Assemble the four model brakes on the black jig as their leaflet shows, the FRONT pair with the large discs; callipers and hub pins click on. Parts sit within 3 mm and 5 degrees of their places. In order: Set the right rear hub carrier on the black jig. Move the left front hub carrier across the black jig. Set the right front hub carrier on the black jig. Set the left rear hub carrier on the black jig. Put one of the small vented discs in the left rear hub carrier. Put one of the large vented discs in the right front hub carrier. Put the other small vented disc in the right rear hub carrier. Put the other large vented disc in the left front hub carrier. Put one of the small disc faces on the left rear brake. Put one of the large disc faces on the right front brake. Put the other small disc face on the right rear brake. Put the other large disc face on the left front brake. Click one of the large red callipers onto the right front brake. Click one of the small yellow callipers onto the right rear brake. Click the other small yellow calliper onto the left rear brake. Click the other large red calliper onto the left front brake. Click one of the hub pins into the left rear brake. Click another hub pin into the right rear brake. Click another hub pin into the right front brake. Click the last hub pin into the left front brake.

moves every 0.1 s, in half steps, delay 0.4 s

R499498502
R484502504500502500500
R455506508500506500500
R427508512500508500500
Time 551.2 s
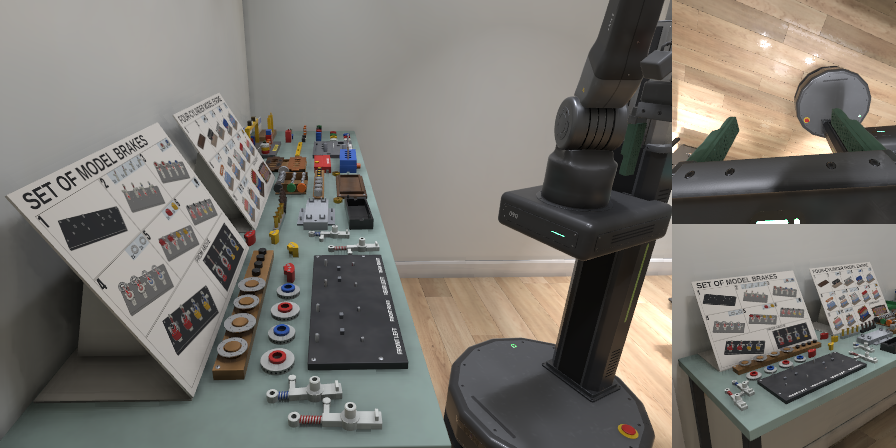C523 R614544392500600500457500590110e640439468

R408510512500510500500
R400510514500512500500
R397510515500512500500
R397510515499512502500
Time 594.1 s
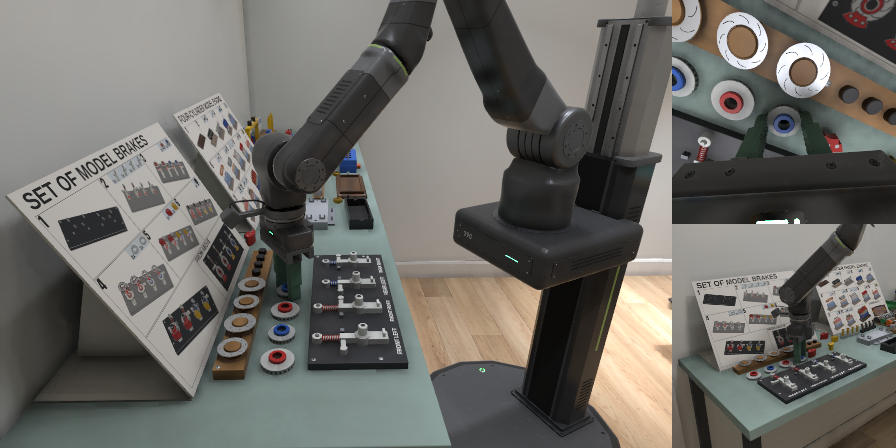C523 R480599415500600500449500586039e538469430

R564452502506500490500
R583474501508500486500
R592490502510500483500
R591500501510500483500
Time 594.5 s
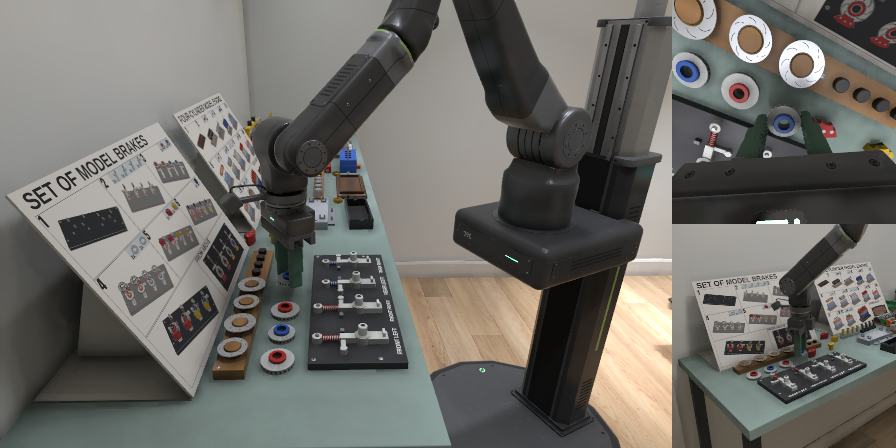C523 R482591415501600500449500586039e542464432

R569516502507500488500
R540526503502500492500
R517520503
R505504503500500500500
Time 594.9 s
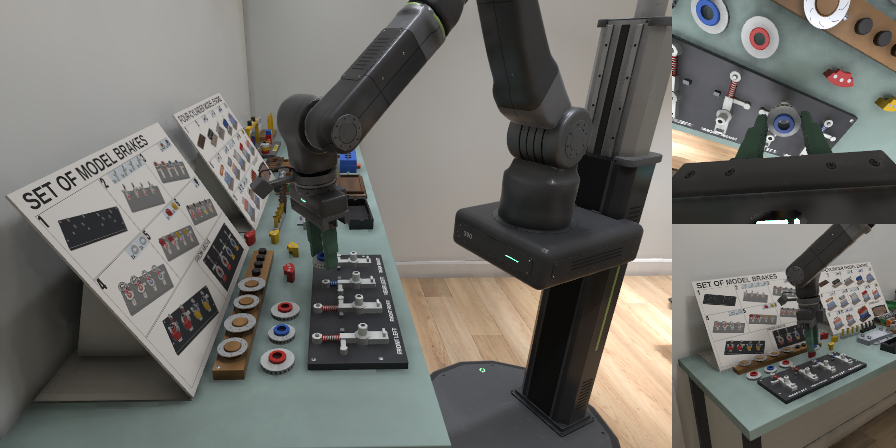C523 R499584416510599506449500586039e551457432

hold
R502498501
hold
R502504501
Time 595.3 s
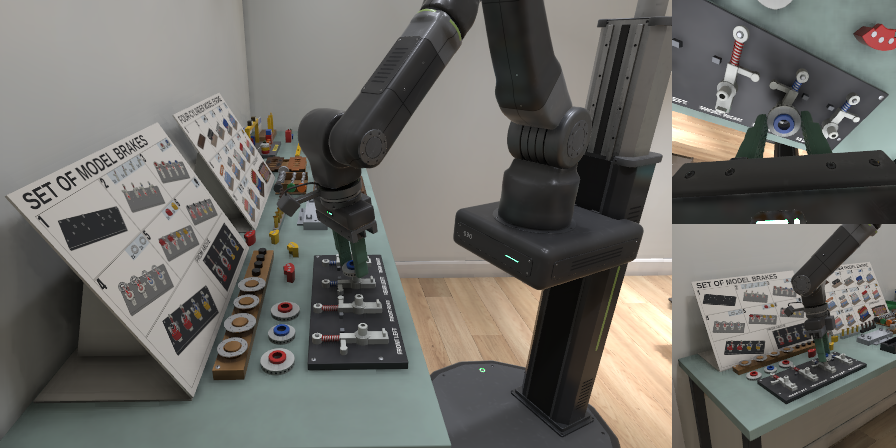C523 R509589416517598510449500586039e552458430

R502508501
R505508503
R507504504
R509502505
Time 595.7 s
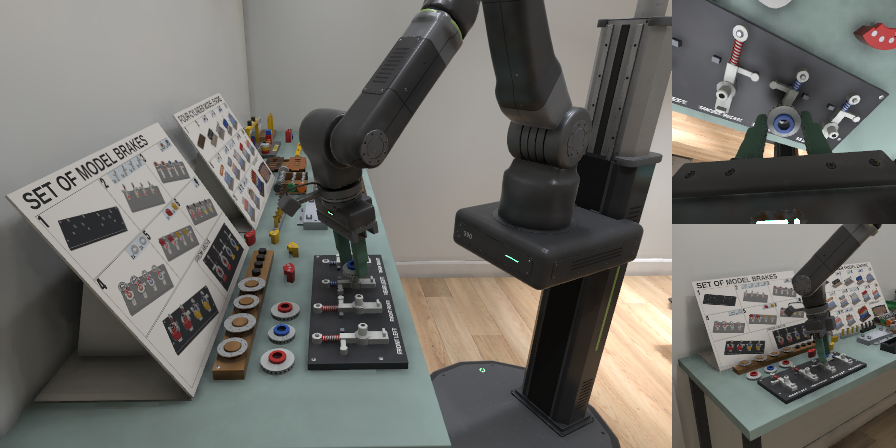C523 R509588416516598510449500586039e553458430

R509502505
R507502504497500505500
R505504503493500512500
R503506502490500517500
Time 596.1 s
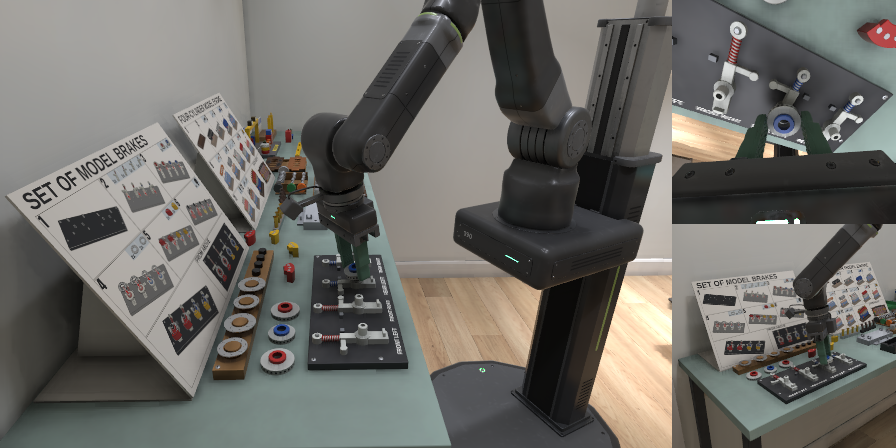C523 R510590416516598510449500586039e552458429

R502508501489500519500
R500510500492500514500
R500512500
R500508500499500502500
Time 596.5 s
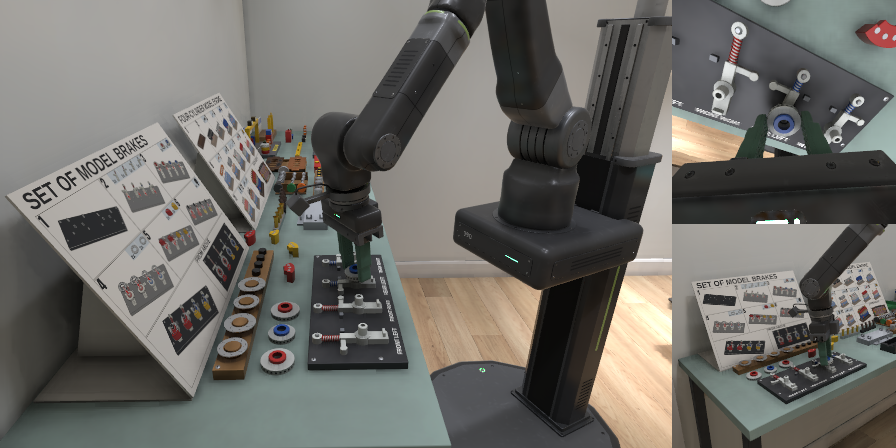C523 R510591416509599505449500586039e554456430

hold
hold
R501500503500500500515
hold
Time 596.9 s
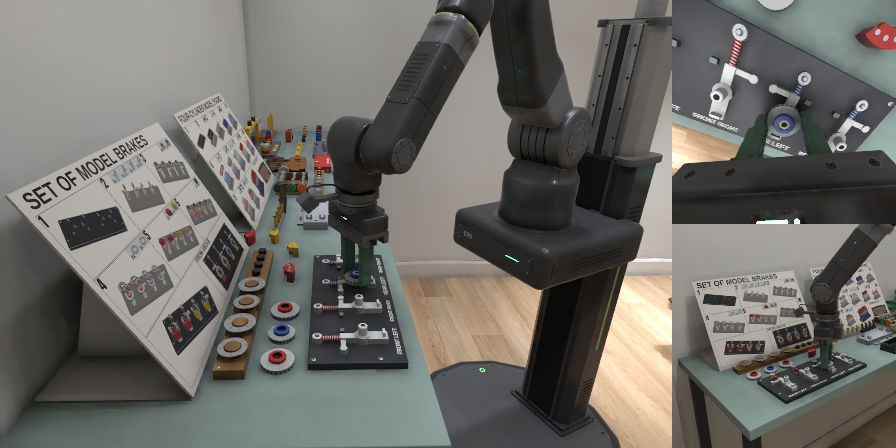C523 R510593416501600501449500586039e555455431

R502500501
hold
hold
hold
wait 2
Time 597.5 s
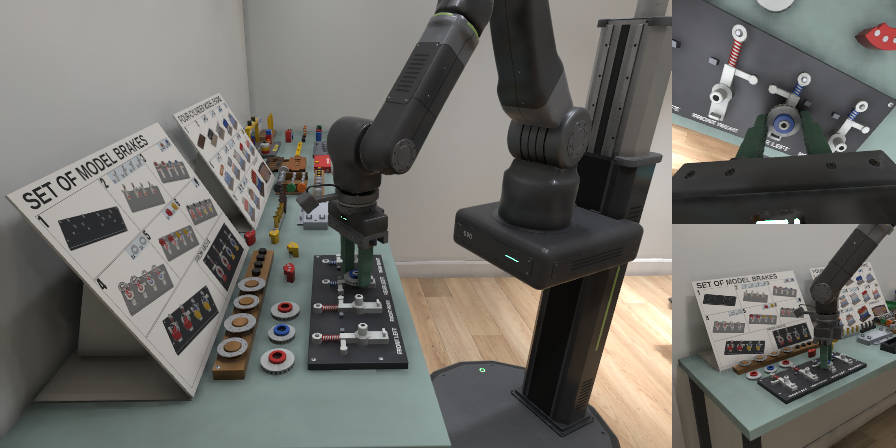C523 R510593416501600500449500586049e555456431

R500478500
R494458499
R472456485
R444466469
R426480460
R423490458499500502500
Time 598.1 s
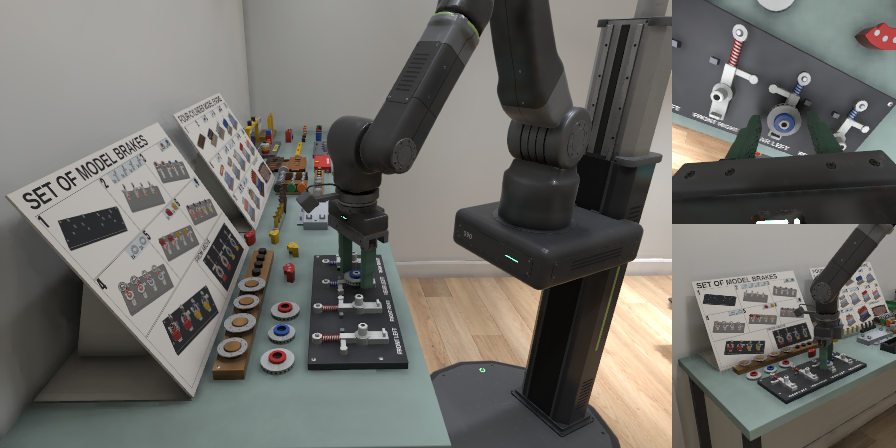C523 R510592416501600501449500586054e556455431

R421494457
R424496459
R446510470
R468522483
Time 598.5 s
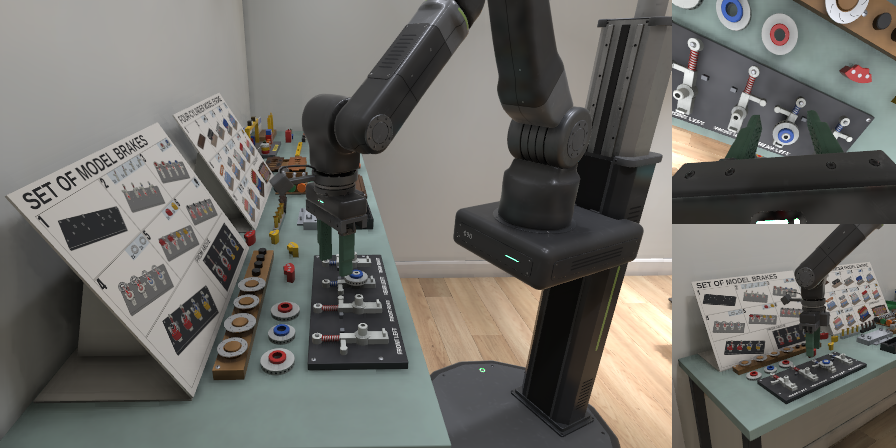C523 R499584410501600501449500586054e555455432

R486516492
hold
hold
hold
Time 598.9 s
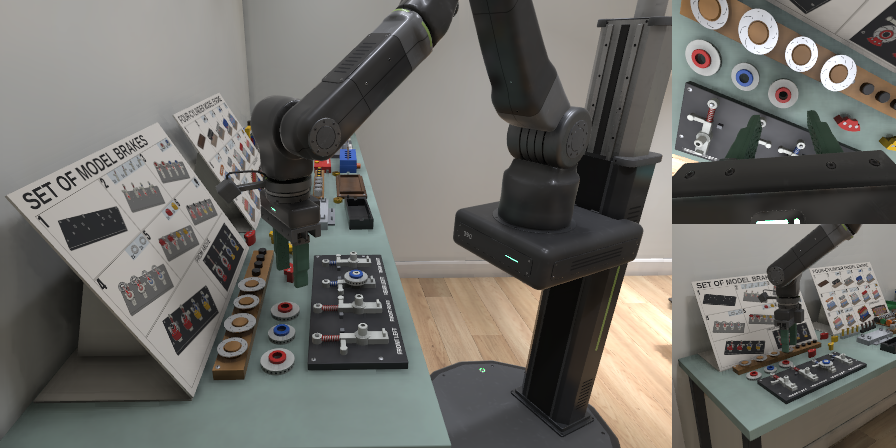C523 R483585401500600500449500586054e546463427

R501518503
R499536502
R499542502
R502538501
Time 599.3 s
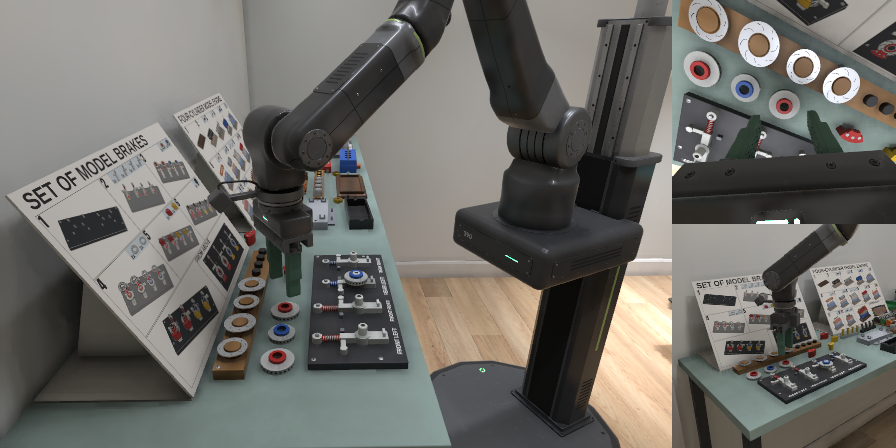C523 R481587400500600500449500586054e545466426

R503532502
R502526501
R502514501
hold
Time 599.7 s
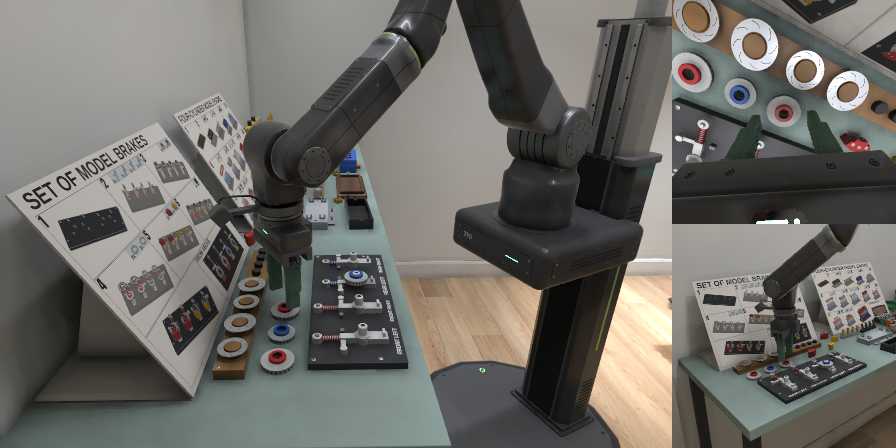C523 R480594400500600500449500586054e542469424

hold
hold
R502498501500500500460
R502498501500500500460
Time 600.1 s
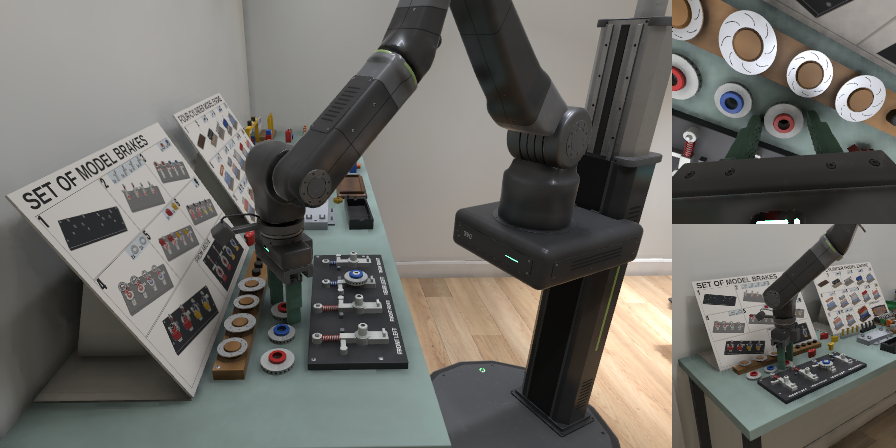C523 R481599400500600500449500586054e540472422

R502498501500500500460
hold
R501500503500500500460
R501500503500500500490
R502488501500500500490
R502468501500500500490
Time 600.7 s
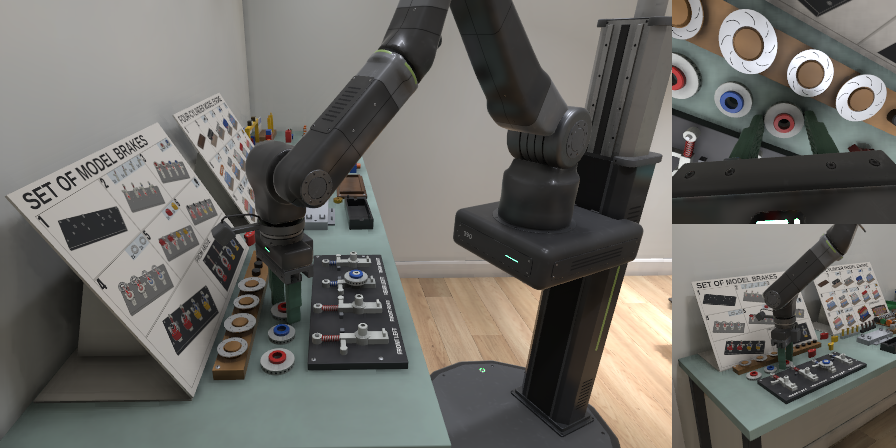C523 R481599400500600500449500586045e540472422

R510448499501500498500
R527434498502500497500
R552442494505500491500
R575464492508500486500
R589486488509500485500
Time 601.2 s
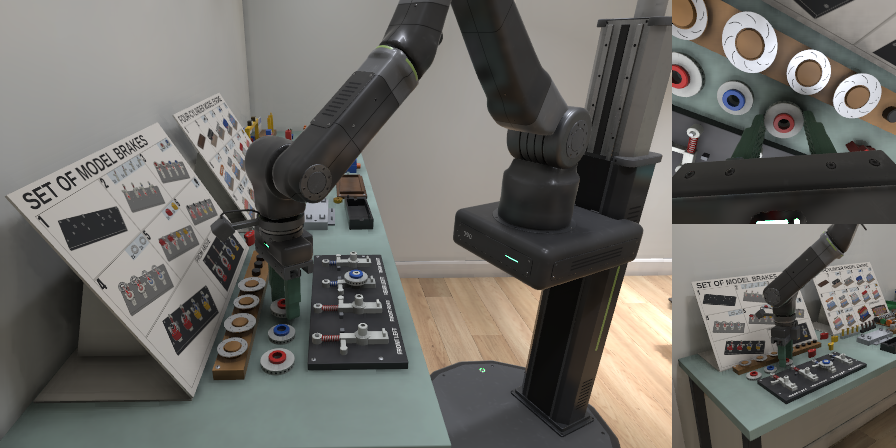C523 R481596400500600500449500586045e541470423

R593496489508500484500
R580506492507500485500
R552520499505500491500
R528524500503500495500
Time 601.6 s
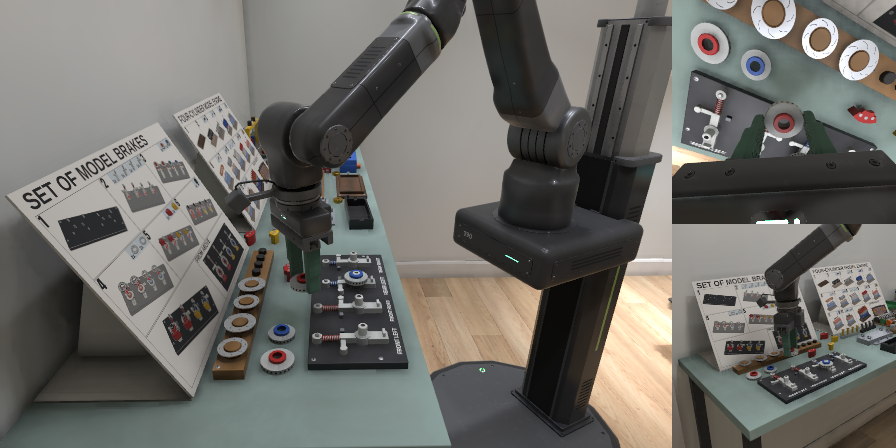C523 R491585399506600504449500586045e549463425

R511512502
hold
hold
R502504501
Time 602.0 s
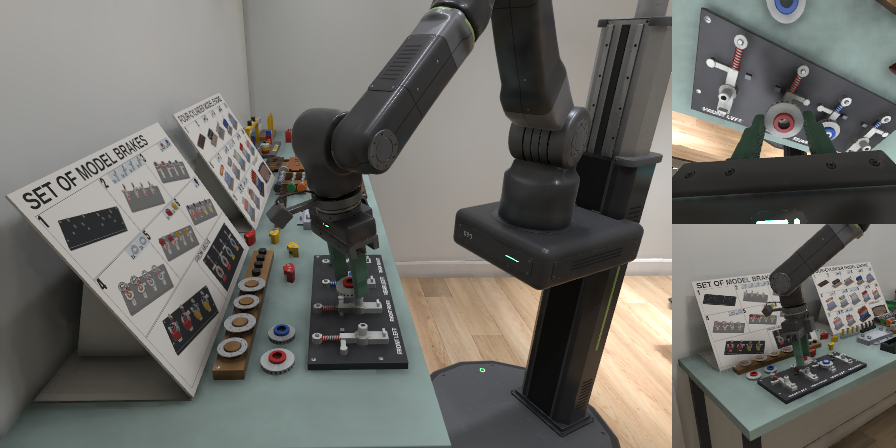C523 R508587397515598509449500586045e555461421

R503508502
R507506504
R508502507
R508502507
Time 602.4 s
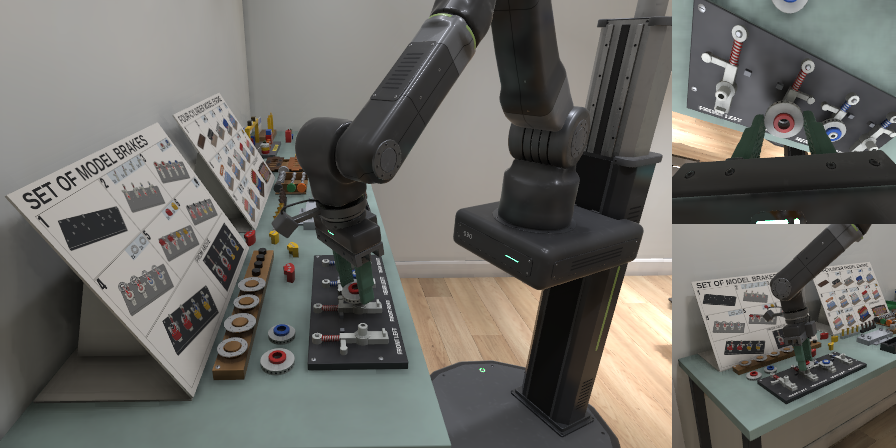C523 R509589397516598510449500586045e554462421

R507502504499500502500
R507504504496500507500
R505504503493500512500
R502506504490500517500
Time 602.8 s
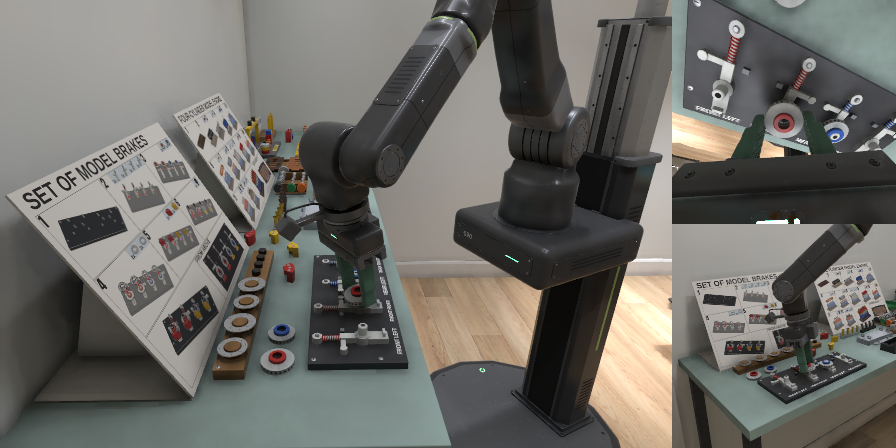C523 R510590398516598510449500586045e554462420

R501508503489500519500
R500510500493500512500
R500512500497500505500
R499508502
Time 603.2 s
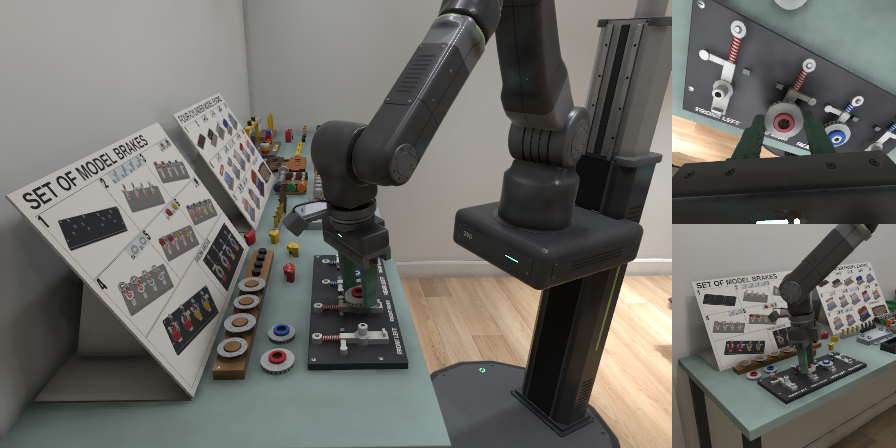C523 R510591398508600505448500586045e556460421

R499500502499500502500
hold
R502500501
R502500501500500500510
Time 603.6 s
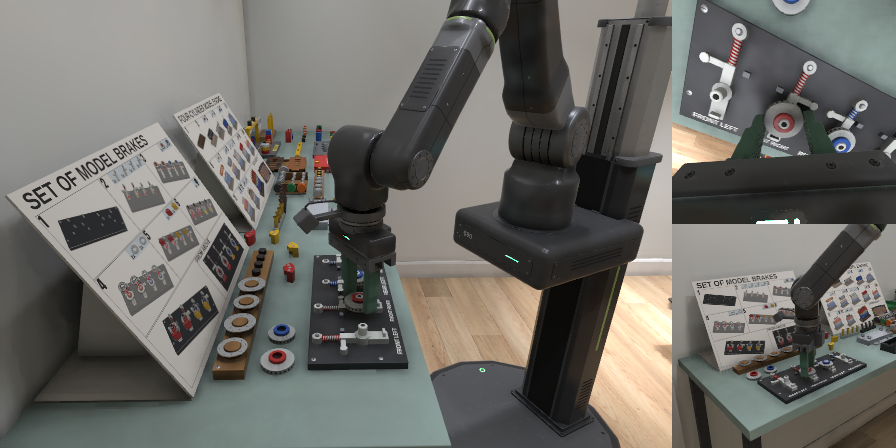C523 R510593398500600500448500586045e558459422

R502500501500500500509
hold
hold
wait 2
R501478503
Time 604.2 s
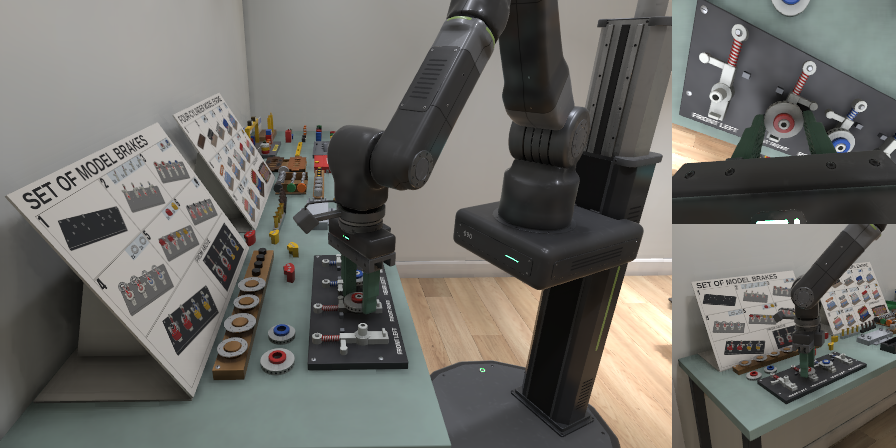C523 R510593398500600500448500586052e558459422

R496460500
R471456490
R443464478
R427478470
R422490467
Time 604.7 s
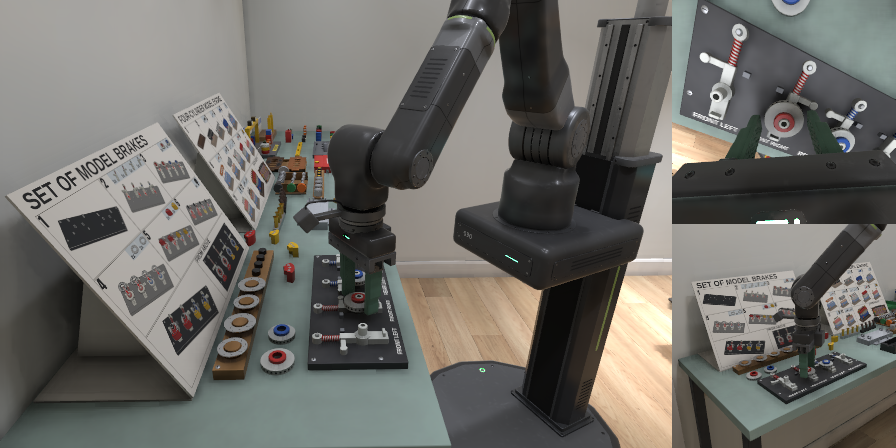C523 R510592398500600500448500586054e558458422

R419496468
R423498470
R443508478
R468520488
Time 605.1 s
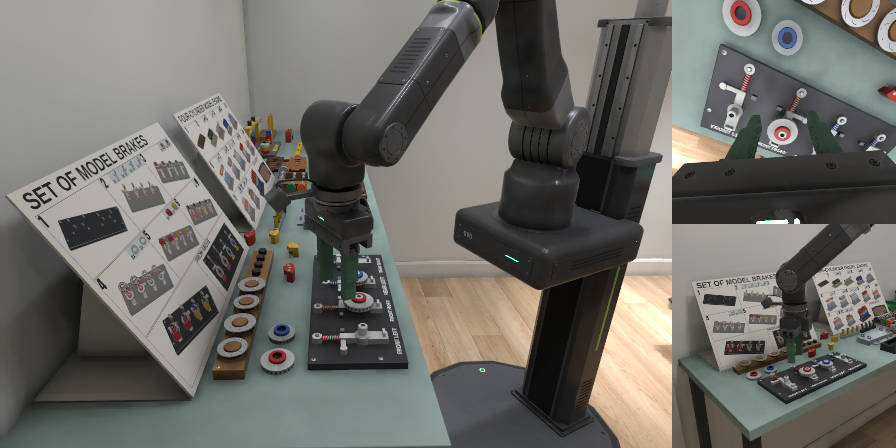C523 R499584393500600500448500586054e556459423

R487516494
hold
hold
R501518503499500502494
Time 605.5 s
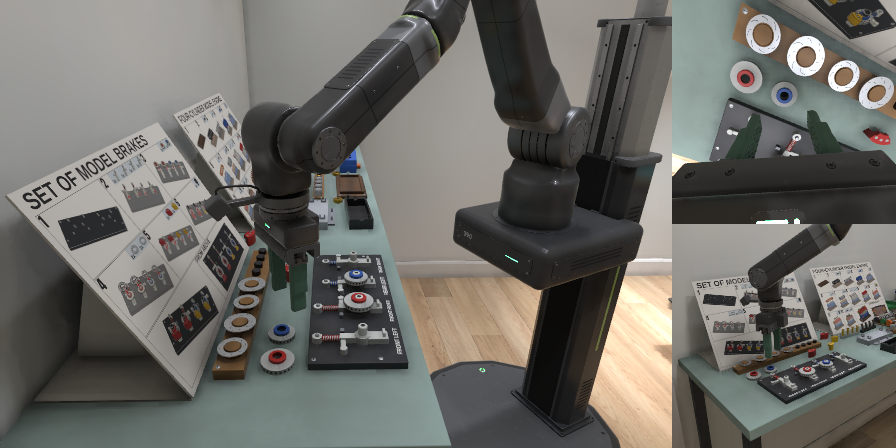C523 R483585386500600500448500586054e547468419

R501536503
R502542501
R502538501
R502532501
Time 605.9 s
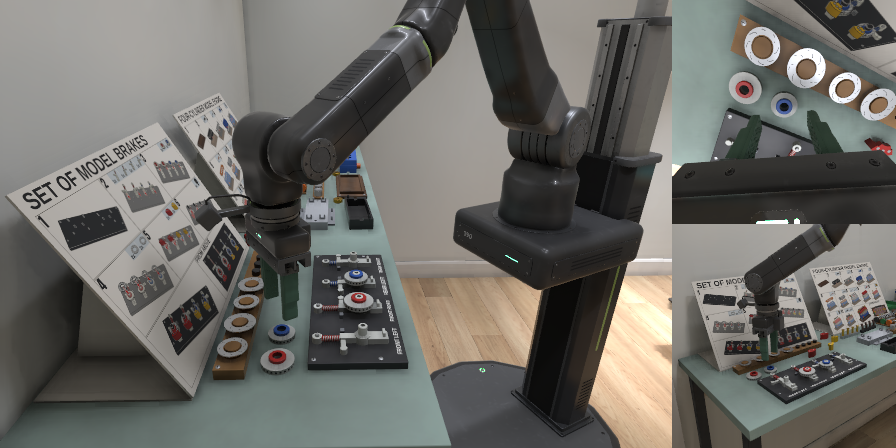C523 R481587385500600500448500586054e545470418

R501524503
R501514503
hold
hold
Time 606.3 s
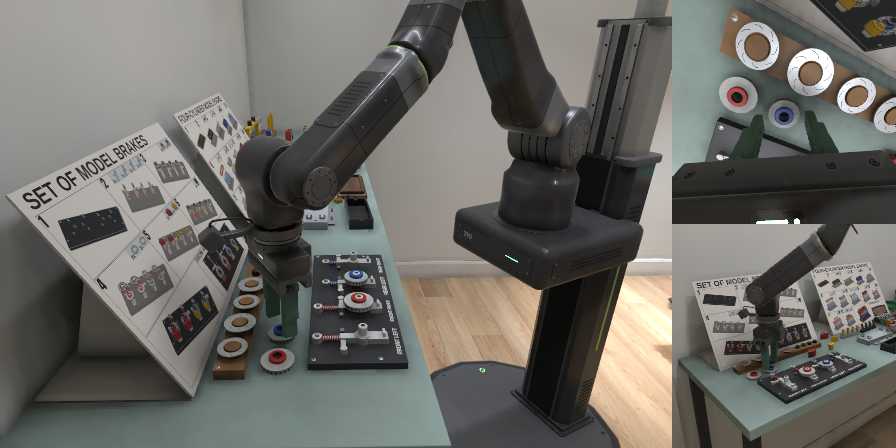C523 R481596385500600500448500586048e543474416

hold
R502498501500500500460
R502498501500500500460
R502498501500500500460
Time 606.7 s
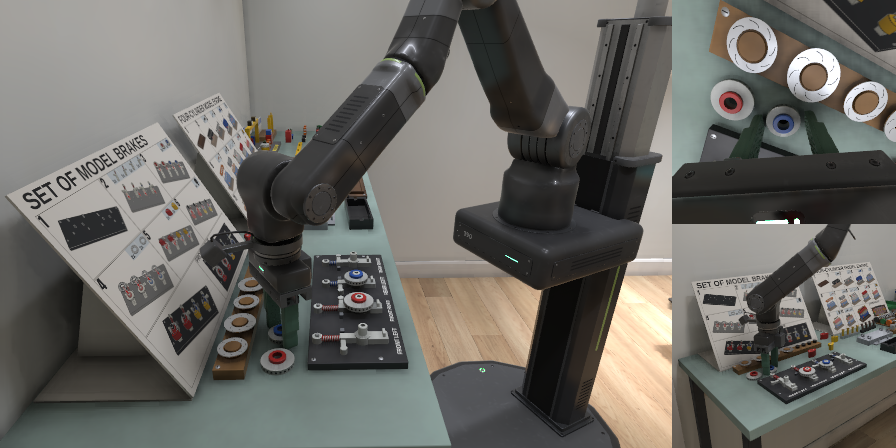C523 R481599385500600500448500586048e541476415

hold
R502498501500500500461
hold
R501486503
R501464503
R508442514
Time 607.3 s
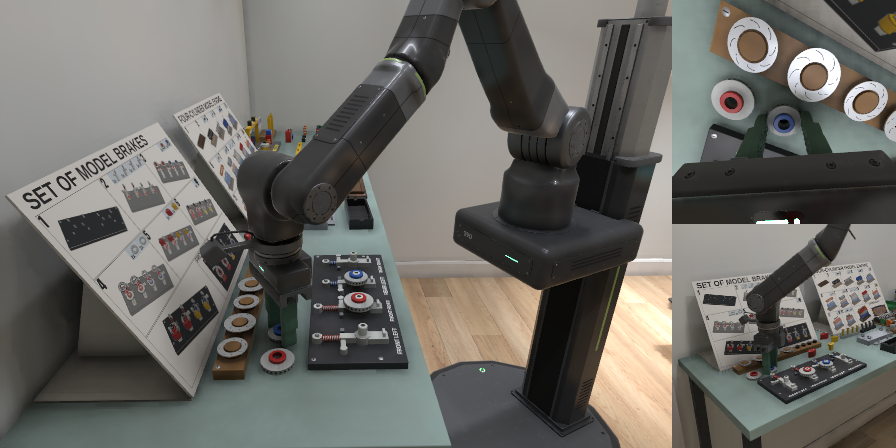C523 R481599385500600500448500586039e541476415

R520432533502500497500
R533444557504500493500
R542470577505500491500
R548490590505500491500
R552498592505500491500
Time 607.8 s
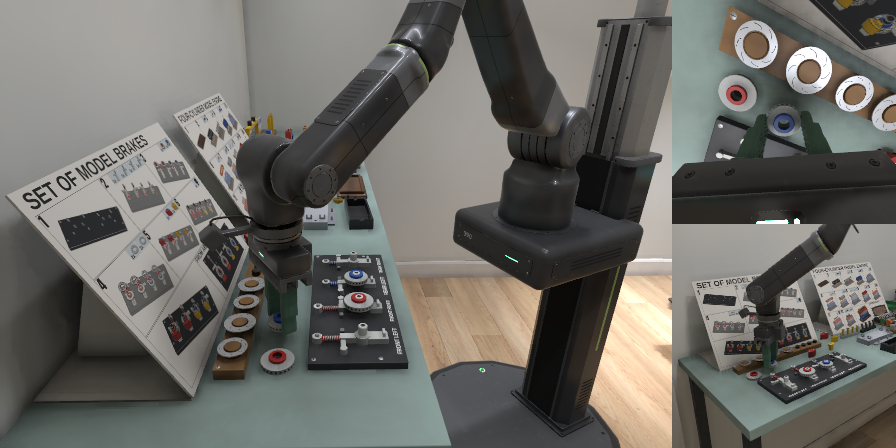C523 R482592386500600500448500586039e544472417

R552498592505500491500
R552498592506500490500
R552498592506500490500
R550500591505500491500
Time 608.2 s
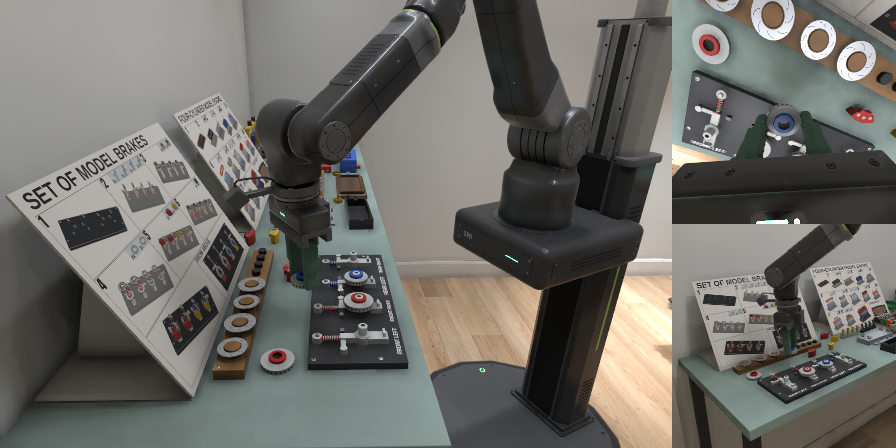C523 R490584402505600503448500586039e549462427

R544508578507500492500
R533522553
R520524529502500497500
hold
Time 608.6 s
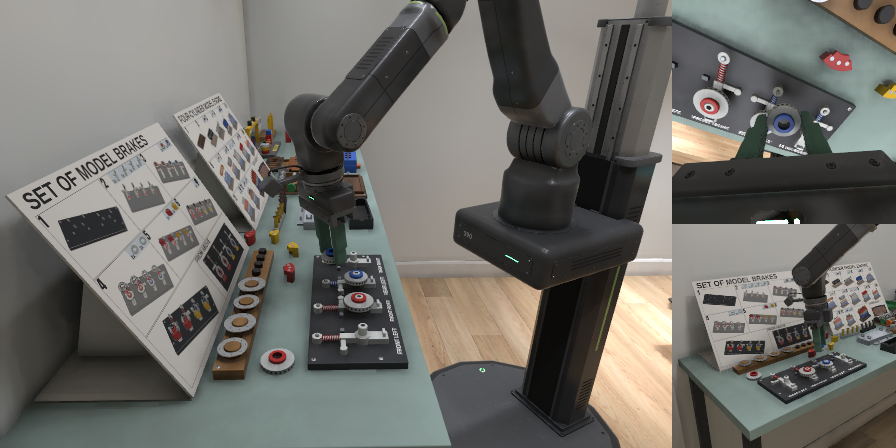C523 R501584423512599507448500586039e552456436

R503502502
hold
hold
R502502501
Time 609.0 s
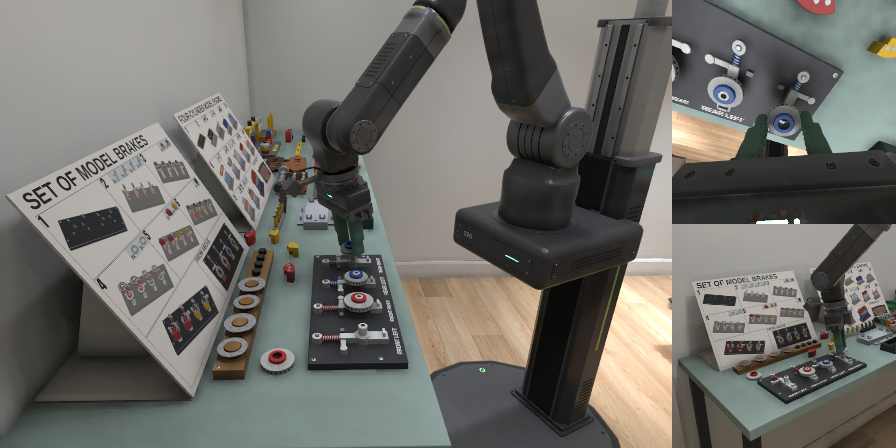C523 R508588435516598510448500586039e551455440

R503508502
R505508503
R507502504
R509502505
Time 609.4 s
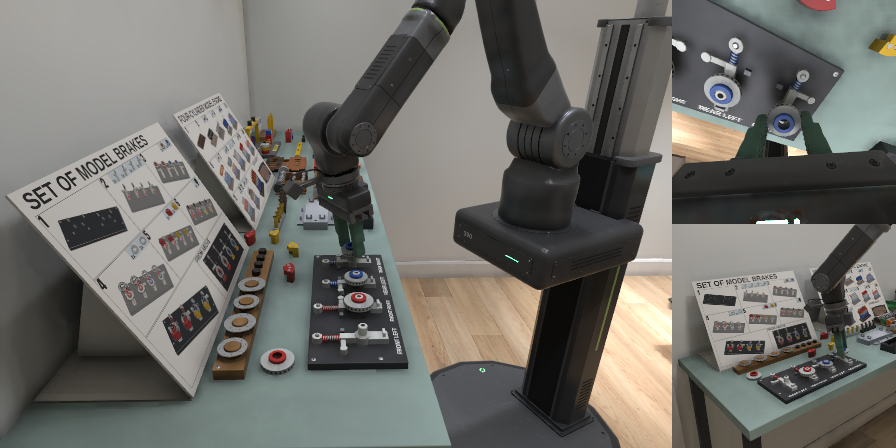C523 R509589435516598510448500586039e551455439

R507502504499500502500
R507504504497500505500
R505504503493500512500
R503506502490500517500
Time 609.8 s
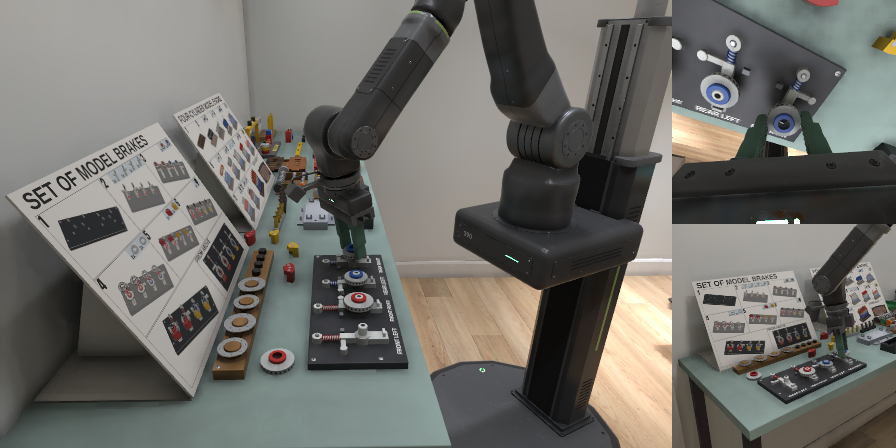C523 R509590436516598510448500586039e550455439

R502508501489500519500
R500510500492500514500
R500512500
R500508500499500502500
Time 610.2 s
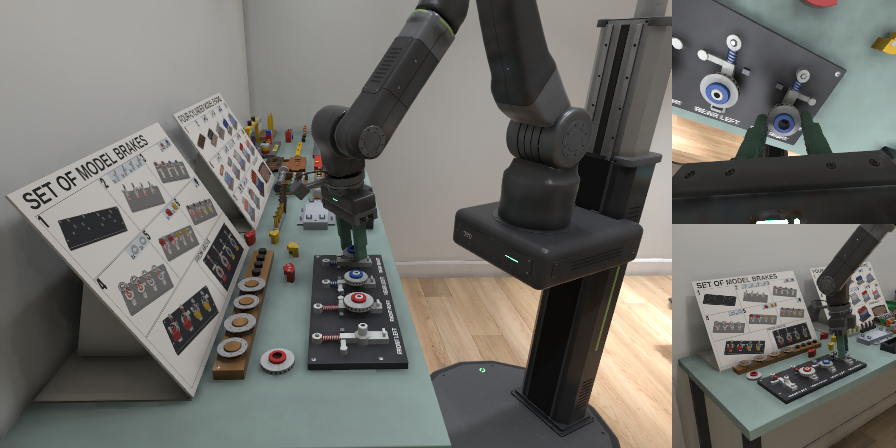C523 R510591436510599506448500586039e552454440

hold
R502500501
hold
R502500501500500500515
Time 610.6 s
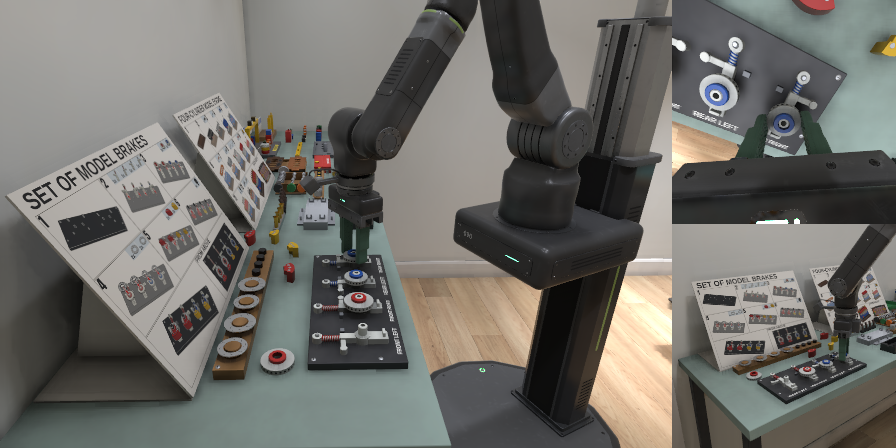C523 R509593436501600500448500586039e553453441

hold
hold
hold
hold
hold
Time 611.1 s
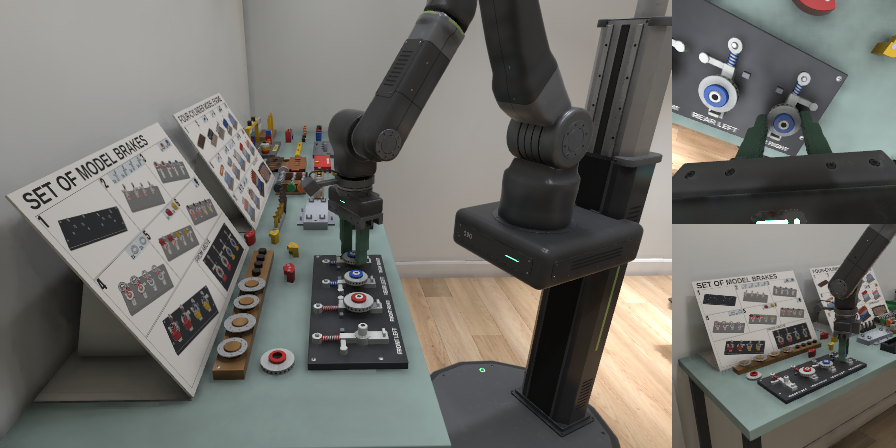C523 R509593436500600500448500586039e553453441

R501476498
R498454492
R485454463
R471470431
R463486415
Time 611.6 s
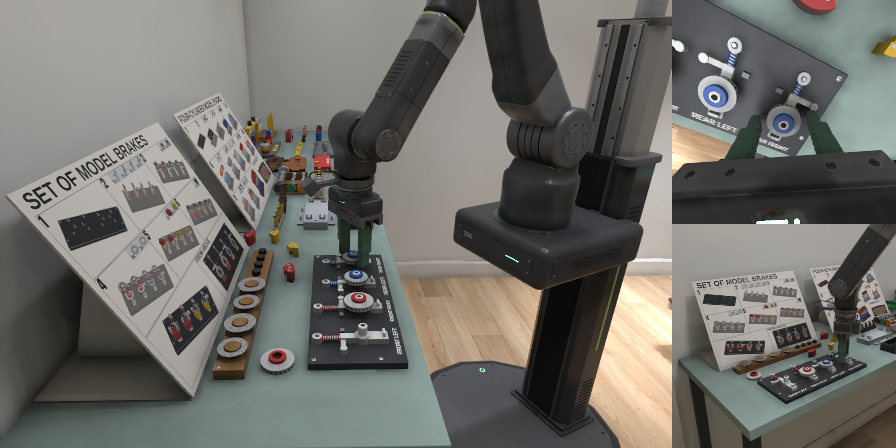C523 R509594436500600500448500586054e553453441

R461494409
R461496409
R461496409
R461496409
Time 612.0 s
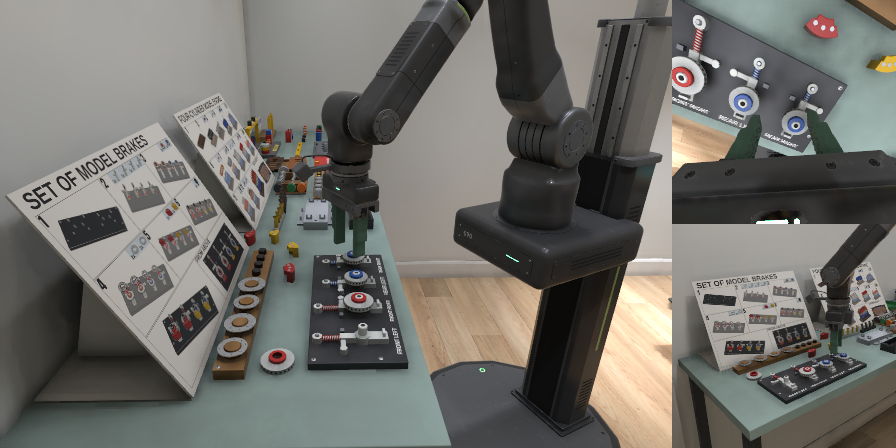C523 R506585427500600500448500586054e558451440

R461498409
R460498408
R460496408
R461496409
